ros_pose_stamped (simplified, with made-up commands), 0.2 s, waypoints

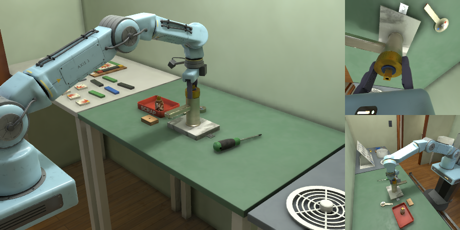R 762 54 146, 0 0 -100, 86 50 0, 52. Base. Camera -192 -950 680, 59 70 -42, 75 -66 -4
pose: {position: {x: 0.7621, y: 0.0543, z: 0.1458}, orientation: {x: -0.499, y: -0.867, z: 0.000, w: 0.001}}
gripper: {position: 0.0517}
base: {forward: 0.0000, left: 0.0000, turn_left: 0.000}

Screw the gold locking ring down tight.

pose: {position: {x: 0.7643, y: 0.0410, z: 0.1453}, orientation: {x: -0.692, y: -0.722, z: 0.000, w: 0.003}}
gripper: {position: 0.0425}
base: {forward: 0.0000, left: 0.0001, turn_left: 0.000}
